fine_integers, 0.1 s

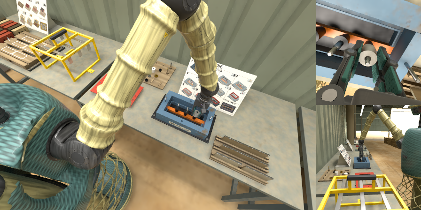R 482 -637 104, 0 0 -100, -22 -97 0, 31. Base. Camera -53 -472 863, 56 9 -82, 23 -97 5
48180,-63692,10356,-31207,3521,6,3056,0,0,0

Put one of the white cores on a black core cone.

48206,-63732,9936,-31213,3525,-43,0,2,2,0
